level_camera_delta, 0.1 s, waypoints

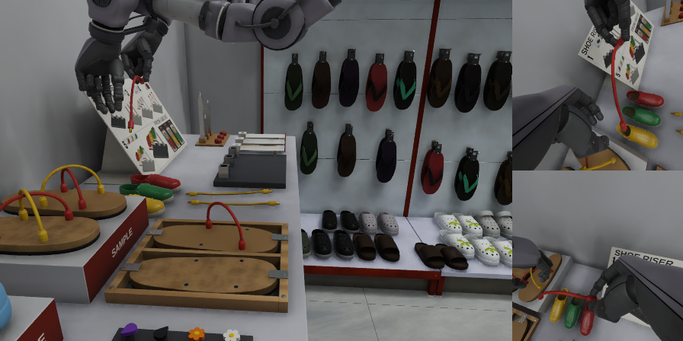R -292 96 957, 24 82 -52, -94 33 9, 0, tips 15 35 124, 21 56 125, 5 45 63, -12 43 56, -28 40 51. L -307 136 787, 13 97 -21, 73 -24 -64, 27, tips 15 -26 124, 22 -68 125, 5 -68 125, -11 -40 66, -27 -37 60. Base. Camera 390, 0 34 94, 100 0 0

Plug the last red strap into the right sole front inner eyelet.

R500500500t504517494i498483492m500500500r500500500l500500500 L524522515t500499500i500500500m500500500r500500499l500500500 B500500500
